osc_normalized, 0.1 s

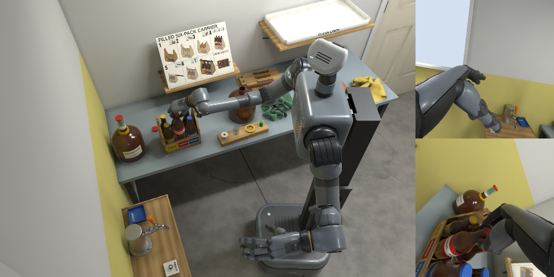R 687 -280 255, 21 -28 -94, 98 11 19, 19, tips 16 28 123, 25 64 124, 6 63 124, -14 43 56. L 313 513 554, 70 -46 -55, -69 -64 -34, 96, tips 17 13 122, 29 -106 123, 6 -107 125, -18 -107 121. Base. Camera 385 951 1565, 8 -63 -77, -100 -5 -6

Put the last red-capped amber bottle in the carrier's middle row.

[0.003, -0.009, -0.056, 0.016, 0.023, 0.001, 0.91, 0.000, 0.000, 0.000, 0.000, 0.000, 0.000, 0.000, 0.000, 0.000, 0.000, 0.000, 0.000, 0.000, 0.000, 0.000, 0.000, 0.000, 0.000, -1.00, 0.000, 0.000, 0.000, 0.000, 0.000, 0.000, 0.000, 0.000, 0.000, 0.000, 0.000, 0.000, 0.000, 0.000, 0.000]
